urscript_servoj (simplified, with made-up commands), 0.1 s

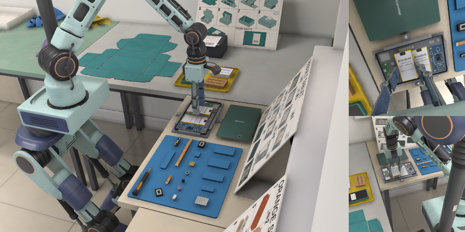R joints -60 40 -43 107 33 47 0, 453 208 823, 1 -4 -100, 0 -100 4, 49. Torso joints 283. Base. Camera 889 -959 1642, -35 75 -57, 93 37 -8
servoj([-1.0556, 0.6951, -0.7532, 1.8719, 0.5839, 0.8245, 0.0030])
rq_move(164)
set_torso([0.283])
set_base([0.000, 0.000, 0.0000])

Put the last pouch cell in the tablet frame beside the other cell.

servoj([-1.0606, 0.6982, -0.7442, 1.8769, 0.5905, 0.8170, 0.0080])
rq_move(167)
